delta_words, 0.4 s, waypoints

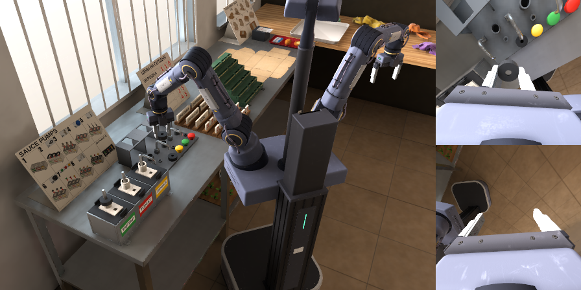R 774 855 1595, 0 100 0, 95 0 30, 110. L -249 1030 1388, -1 100 0, 93 1 37, 44. Base. Camera 1232, 0 62 79, 100 0 0

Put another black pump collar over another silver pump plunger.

R right 0 tipaway 0 L left 20 up 38 near 42 ccw 18 close 12 B500500500
